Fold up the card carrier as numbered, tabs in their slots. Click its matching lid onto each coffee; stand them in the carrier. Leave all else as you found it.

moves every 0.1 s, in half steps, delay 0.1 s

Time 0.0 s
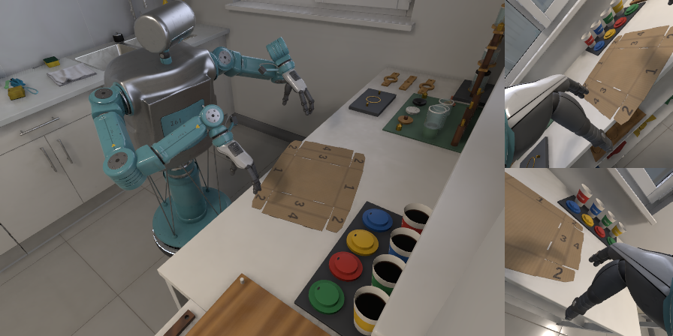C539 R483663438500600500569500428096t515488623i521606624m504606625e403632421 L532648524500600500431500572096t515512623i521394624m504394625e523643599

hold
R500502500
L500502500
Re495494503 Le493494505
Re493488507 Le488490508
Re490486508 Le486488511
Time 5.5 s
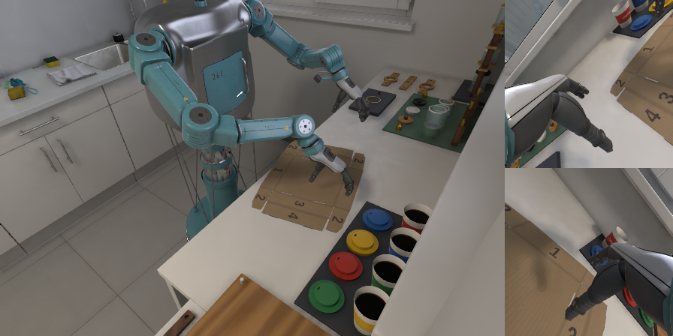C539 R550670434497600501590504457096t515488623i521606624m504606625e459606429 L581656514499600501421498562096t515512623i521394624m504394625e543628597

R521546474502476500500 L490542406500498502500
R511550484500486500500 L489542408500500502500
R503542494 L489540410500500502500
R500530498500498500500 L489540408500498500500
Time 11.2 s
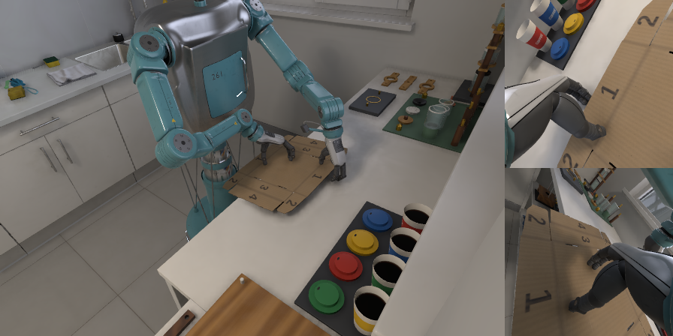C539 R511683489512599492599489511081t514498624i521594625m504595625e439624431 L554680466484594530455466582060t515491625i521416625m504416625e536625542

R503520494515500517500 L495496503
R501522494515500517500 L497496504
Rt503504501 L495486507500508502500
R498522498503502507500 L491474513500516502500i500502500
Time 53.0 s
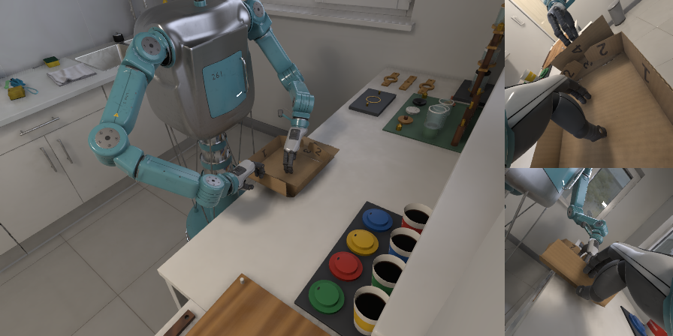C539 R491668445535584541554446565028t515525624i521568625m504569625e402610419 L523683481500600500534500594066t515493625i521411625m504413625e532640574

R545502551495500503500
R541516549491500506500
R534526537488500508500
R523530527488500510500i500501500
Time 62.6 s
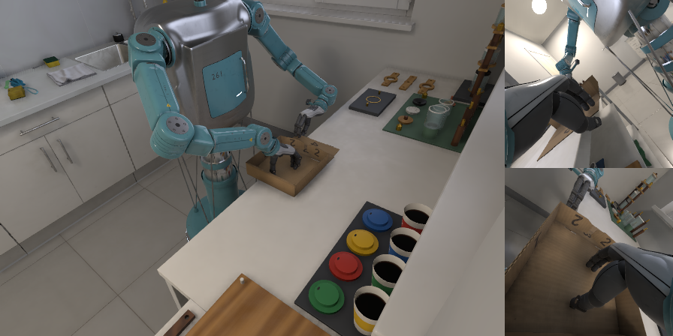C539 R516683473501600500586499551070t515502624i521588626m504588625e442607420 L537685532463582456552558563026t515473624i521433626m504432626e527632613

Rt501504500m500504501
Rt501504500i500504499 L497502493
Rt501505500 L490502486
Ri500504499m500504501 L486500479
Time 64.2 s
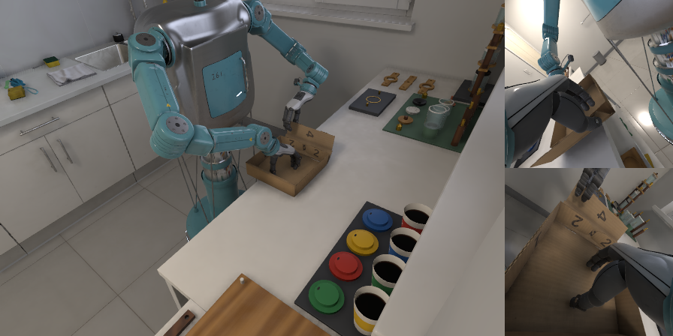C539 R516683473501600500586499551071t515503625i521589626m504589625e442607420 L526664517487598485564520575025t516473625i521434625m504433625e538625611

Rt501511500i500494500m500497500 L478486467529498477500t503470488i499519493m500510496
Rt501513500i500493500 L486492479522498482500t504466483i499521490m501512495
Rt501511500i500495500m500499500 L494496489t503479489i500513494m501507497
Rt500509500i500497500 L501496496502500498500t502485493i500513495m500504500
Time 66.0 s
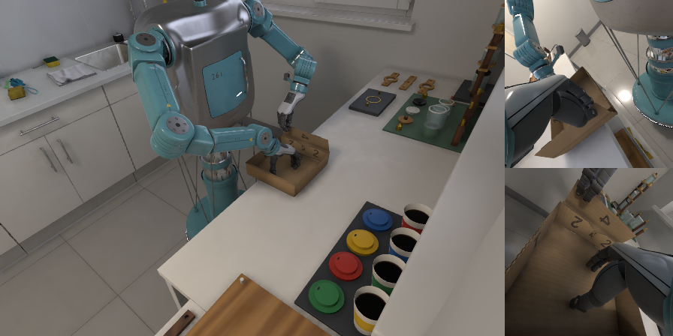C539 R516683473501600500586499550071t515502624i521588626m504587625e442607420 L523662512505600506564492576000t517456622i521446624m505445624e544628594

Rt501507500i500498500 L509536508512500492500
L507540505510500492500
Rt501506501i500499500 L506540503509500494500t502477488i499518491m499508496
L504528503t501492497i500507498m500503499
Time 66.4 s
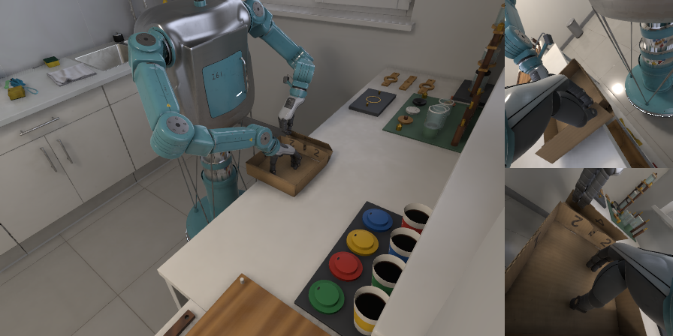C539 R516683473501600500586499550071t515502624i521588625m504588625e442607420 L524667514511599513563483576000t517456621i521446624m505445624e543629593

Rt501505501 Lt500501500i501500500m500500499
L502506498t501502500i502499499m501499499
Rt501504500i501500500 Lt500502500i500499499m500499499
Lt500502500i500498500m500498500
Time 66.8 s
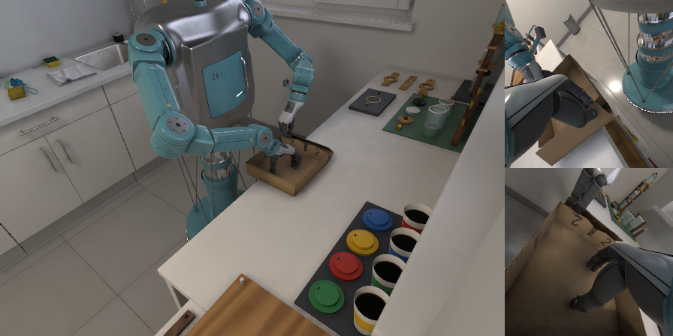C539 R516683473501600500586499550071t515502624i521588625m504587625e442607420 L525671515513598516563480575000t517458622i521444625m505444624e543630593

Lt500504500i500496500m500496500
Rm500501501 Lt500504500i500497500m501495500
Lm501495501
Lt500502500
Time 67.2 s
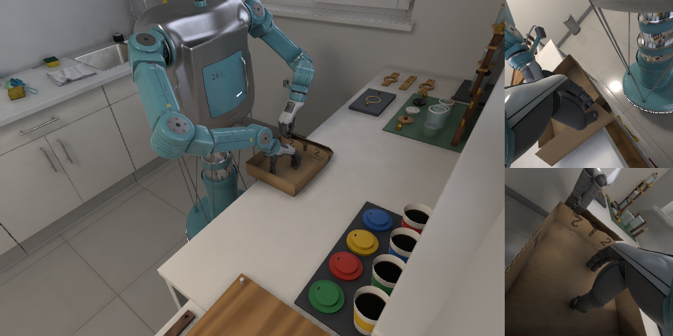C539 R516683473501600500586499550071t515502624i521588625m504588624e442607420 L525671514513598516563480575006t517462622i521441624m505441623e543630593

L502500502500500502500t499506501i500497500m500493501
L510474510488500510500t499509502i500496501m499492502
L521448520478500518500t498510503i500496501m499492502
L532442525471500523500t498508502m499500501
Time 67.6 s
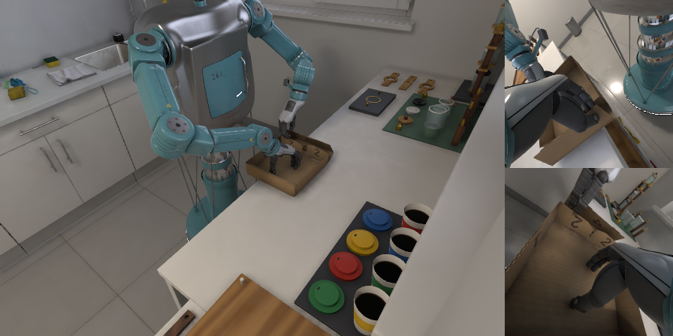C539 R516683473501600500586499550071t515502624i521588625m505588625e442607420 L525669515510599512563484576017t516468623i521438625m506434624e543628595

L542450524470500527500t499505501i500495500m499499500
L561472522470500527500t500502500
L576494519471500525500
L581514516471500525500
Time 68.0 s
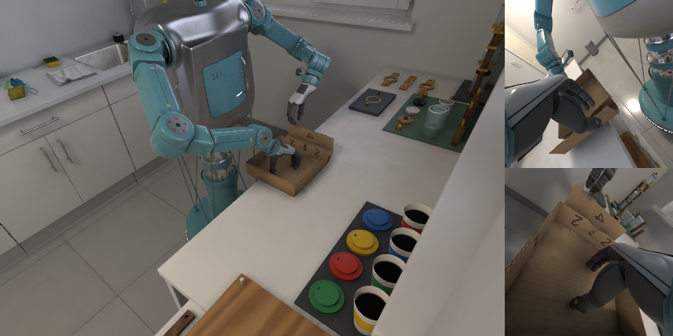C539 R516683473501600500586499550071t515502624i521588625m505588625e442607420 L533659520492599491564512576028t515475624i521433625m504432625e544620610

L578526507471500525500
L568546487471500525500
L553560469471500523500
L529544475481500515500
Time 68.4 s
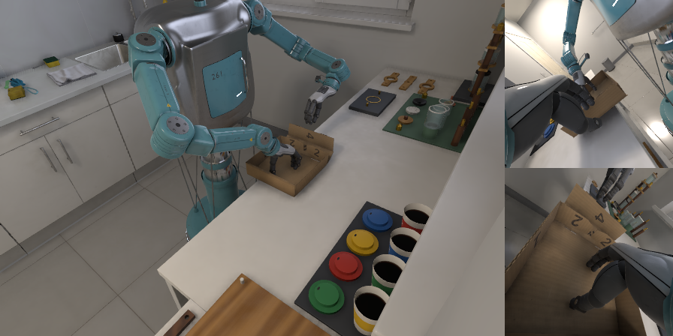C539 R516683473501600500586499550071t515502624i521588625m504588625e442607420 L548663520474592470559539571029t515475624i521432625m504431625e542623609

L510518490
L502504498
hold
hold
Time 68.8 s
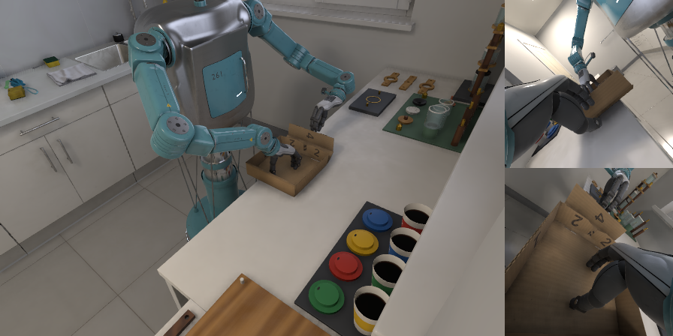C539 R516683473501600500586499550071t515502624i521588625m505588625e442607420 L552669517468587462556549567029t515475624i521432625m504431625e541628603

hold
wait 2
L502504500
hold
hold
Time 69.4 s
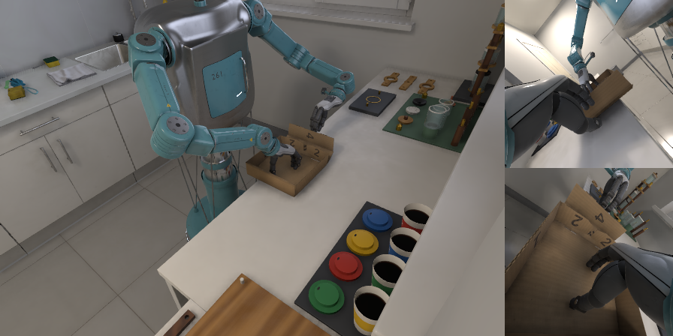C539 R516683473501600500586499550071t515502624i521588625m505588625e442607420 L552669517469587463556549567029t515475624i521432625m504431625e541628603

hold
L482498476495500505500
L464494454490500508500
L456492445493500507500
L458492445
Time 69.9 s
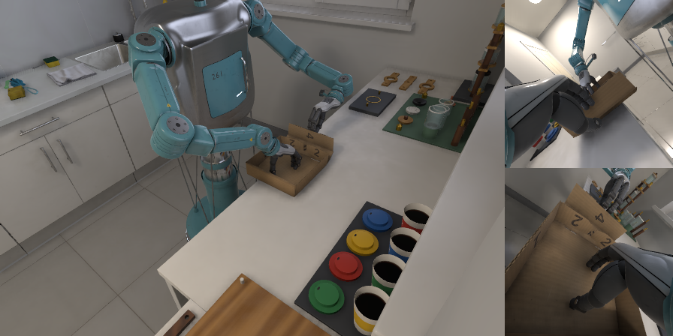C539 R516683473501600500586499550071t515502624i521588625m505588625e442607420 L548668512466585460555553565029t515475624i521432625m504431625e539630601

L459504447503500496500
L461516450507500493500
L469526459510500492500
L479528472512500490500t500499500i500499500
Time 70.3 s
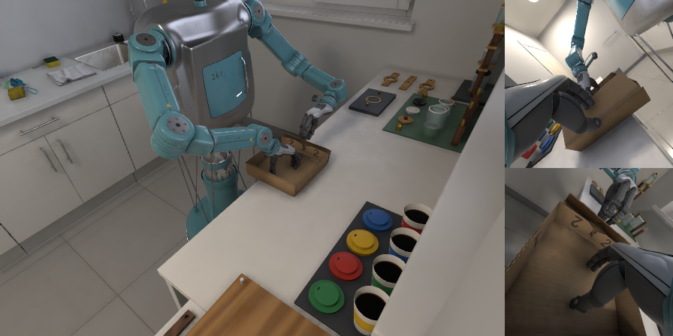C539 R516683473501600500586499550071t515502624i521588625m505588625e442607420 L539669501467586461555551566029t515475624i521432625m504431625e538633595

L486524479517500487500i500501500m500501500
L489518484520500483500t501495499i500502500
L494514491517500485500t501489498i500506499m500503499
L499512496514500489500t501493498i500503499m500502499
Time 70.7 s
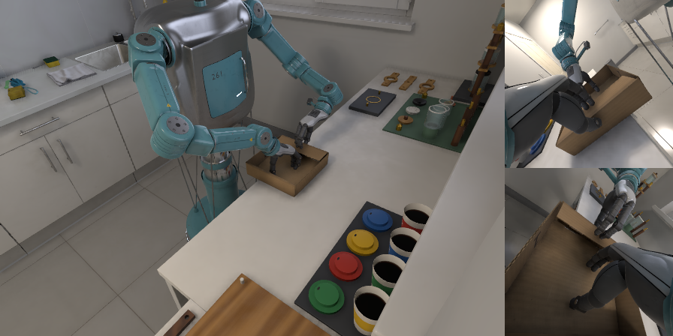C539 R516683473501600500586499550071t515502624i521588625m505588625e442607420 L535673497474592469559540570029t515475624i521432625m504431625e539633591

L500510498509500494500t500495499
hold
Lt500497500
hold
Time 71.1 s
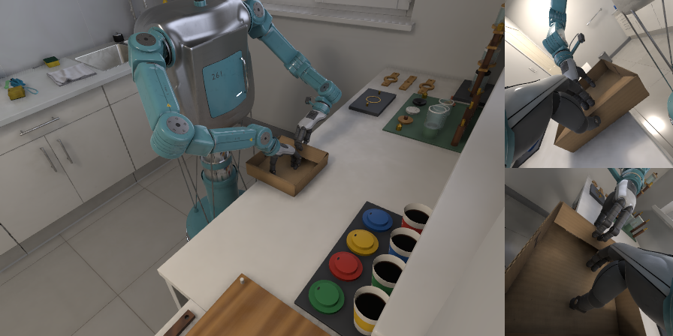C539 R516683473501600500586499550071t515502624i521588625m505588625e442607420 L535675497481596477562529573024t515472624i521434625m504432624e540632590

hold
L500510498504500499500
L502516500507500495500m500501500e507494497
L502518500
L502518502504500499500i500502500
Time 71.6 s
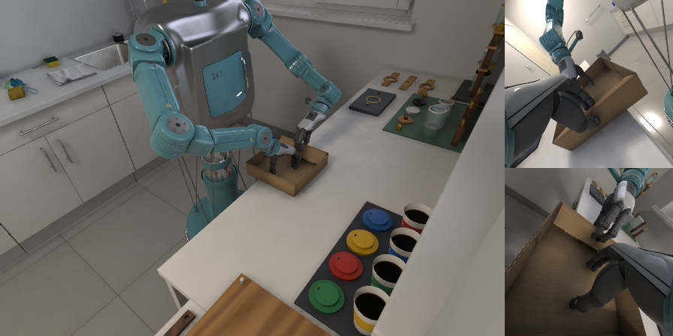C539 R516683473501600500586499550071t515502624i521588625m505588625e442607420 L535676497484597480562526574023t515471624i521434624m504432624e541632590

L502516500512500492500m500501500
L503516496519500485500
L503514496522500482500
L503514496522500482500t500498500i500503500
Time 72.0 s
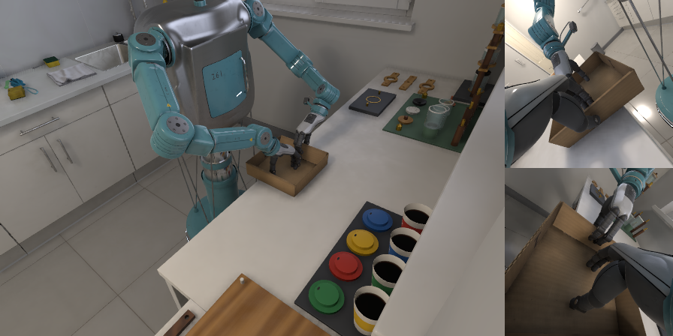C539 R516683473501600500586499550071t515502624i521588625m505588625e442607420 L535678497489599487563517576021t515470624i521434625m504433624e542631588

L504510499514500489500m500501501
Lt500497500i500502500
Lt500496499i500503499m500502500
Lt500494498i500504499m500503499
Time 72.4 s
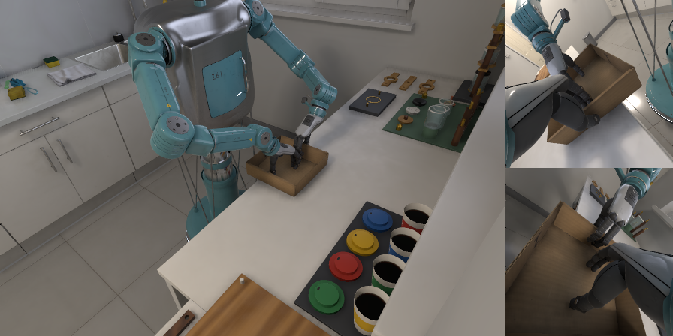C539 R516683473501600500586499550071t515502624i521588625m505588625e442607420 L536679497497600497564504577018t515468624i521435625m504434625e544630585

Lt500494498i500505499m500503499
Lt501494498i499506499m500503499
Lt501493499
Lt501492498i499506498m500503499
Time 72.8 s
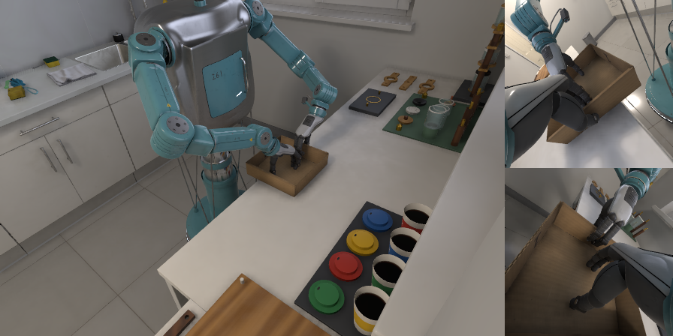C539 R516683473501600500586499550071t515502624i521588625m505588625e442607420 L536680497497600497564504577013t516465623i521438625m504436624e544630585

Lt501491497i500507498
Lt501490497i500508498m500504499
Lt501489496
L500502498t501488496i499509497
Lt501486496i499510497m500504499
L502502498495500505500t501485495i500511497
L504502501485500513500
L506500503478500518500t502482493i500512496m500505498
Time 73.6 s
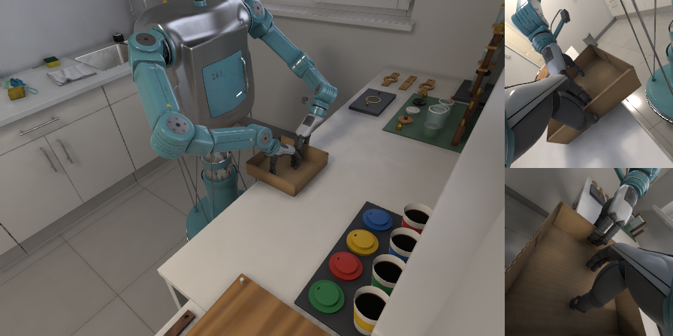C539 R516683473501600500586499550071t515502624i521588625m505588625e442607420 L536679497496600496564506577012t515465623i521439625m504438624e543630585

L507500505476500520500t502481493i499513495m500506498
L505500505473500521500
L506500503473500521500t502481493i499515495m500507498
L506498503480500517500t502480492i499515494
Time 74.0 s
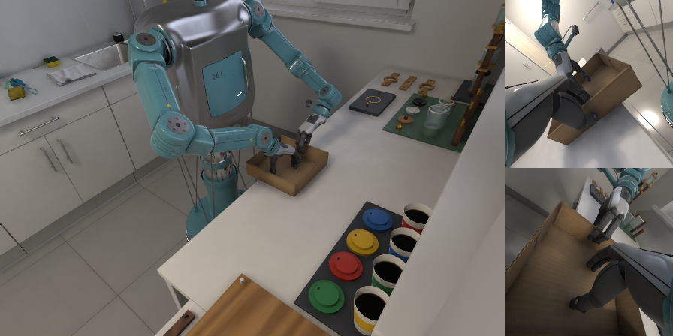C539 R516683473501600500586499550071t515502624i521588625m505588625e442607420 L537679498482596479562528574009t515463623i521439625m504438625e540632590

L504498501490500508500i499516494m501508497
Lt503479491i498517493m501508496
hold
Lt503478490i499519492m500509495
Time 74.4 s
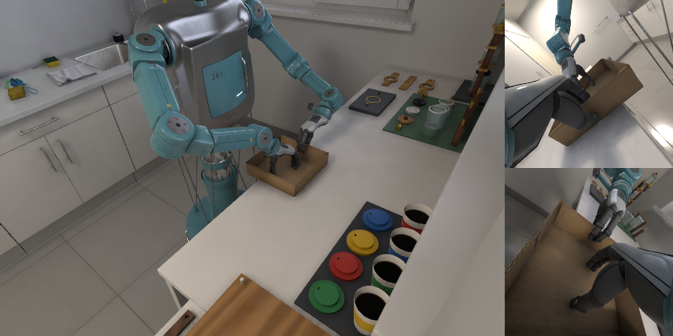C539 R516683473501600500586499550071t515502624i521588625m505588625e442607420 L537679498475592470559539571009t515462623i521439625m504438625e538634591

hold
L501498496505500497500t503476489i499520491m500510495
L499500494514500489500
L497500493524500482500t503474488i499521491m501510495
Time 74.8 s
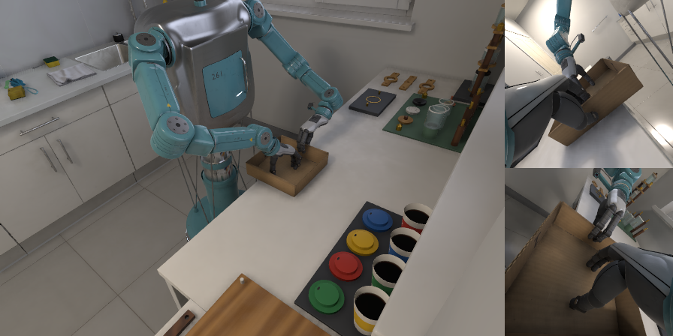C539 R516683473501600500586499550071t515502624i521588625m505588625e442607420 L537679498476593472560537571008t515462623i521439625m504439625e539633591

L497502493527500479500
L497506493527500477500t504472487i500521491
L497508493527500477500t504471486
L499508496522500482500t504469484i499521490
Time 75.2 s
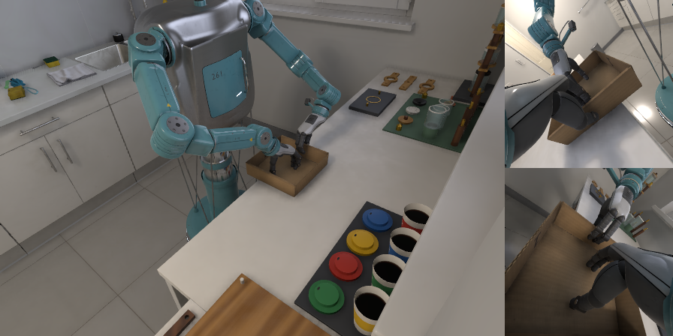C539 R516683473501600500586499550071t515502624i521588625m505588625e442607420 L536679498491599489564515576008t515463623i521441625m504440624e543631588

hold
L504508499505498497500t505466483i503521491
Lt506465481i504521491
Lt507464480m500508497
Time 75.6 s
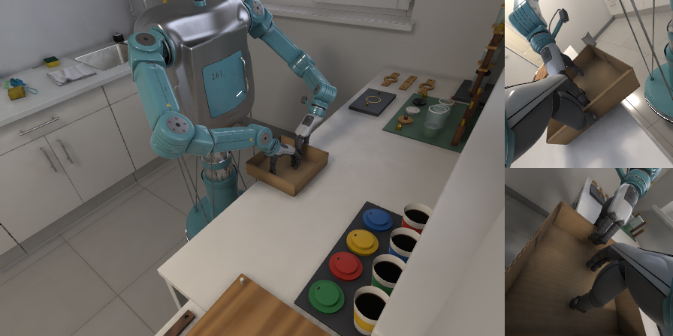C539 R516683473501600500586499550071t515502624i521588625m504588625e442607420 L536679498498600498564503576008t514465623i516442623m504441623e544630585

L506508499500500500500t507463480i503522490
L508508500493500507500
L508506502483500515500
L505506505478500518500
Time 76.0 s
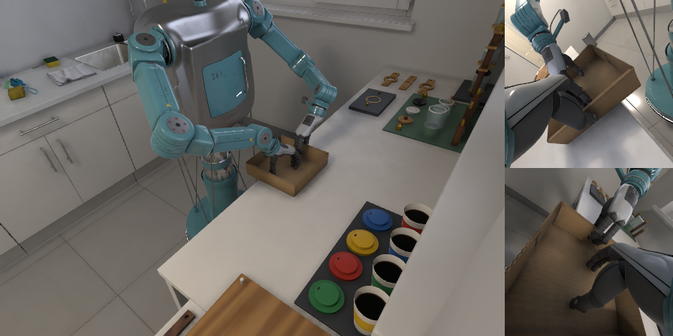C539 R516683473501600500586499550071t515502624i521588625m504588625e442607420 L536679497496600496564506576008t516464623i522442624m504441623e544630585

L505504505478500520500t503464480i496521490m501508497
L503504505478500520500
L503502505478500520500
L502498502476500520500t503466481i494520490m500508497
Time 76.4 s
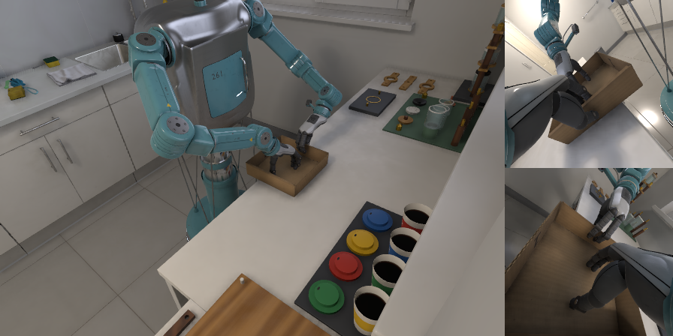C539 R517683473501600500586499550071t515502624i521588625m505587625e442607420 L537680498483597480562526574001t517460622i525445623m504444623e541632590

L500498502478500518500t503466482i494520490
L500496500486500511500m500509496
L498496498i496522489
hold
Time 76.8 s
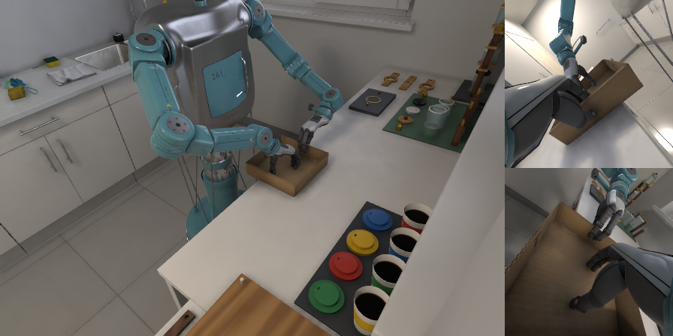C539 R517683473501600500586499550071t515502624i521588625m505587625e442607420 L537680499473591467558542570001t516459622i522444624m503443624e538634592

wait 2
L499496494500500502500i498523488m502510495
L497498493510502492500
L494498491522502482500
L494500489529500477500
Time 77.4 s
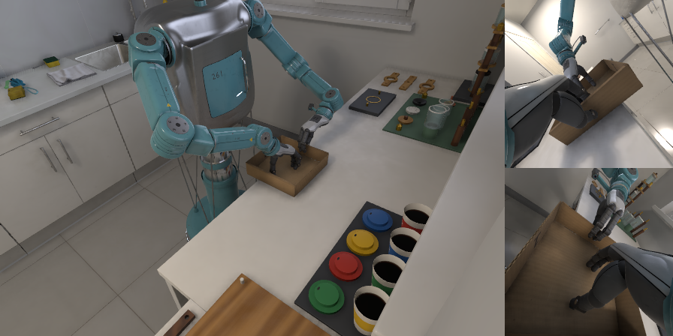C539 R517683473501600500586499550071t515502624i521588625m505587625e442607420 L537679498475592470559539571001t516459622i521444624m505443624e539633591

L494502489529500477500
L494504491529500475500
L494506491529500477500
L496506491519500485500
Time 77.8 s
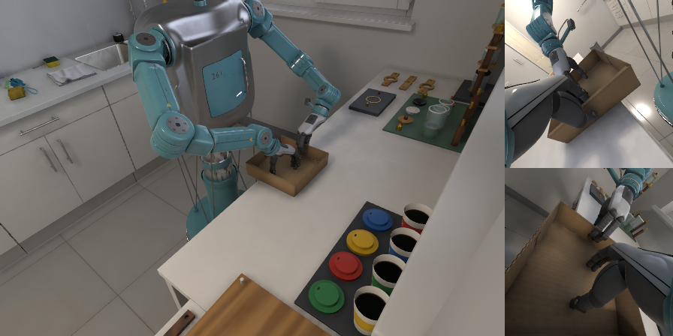C539 R517683473501600500586499550071t515502624i521588625m504587625e442607420 L537679498492599490564513576000t516460623i521445624m505444623e543630588

hold
Lt504465480m499507497
hold
hold
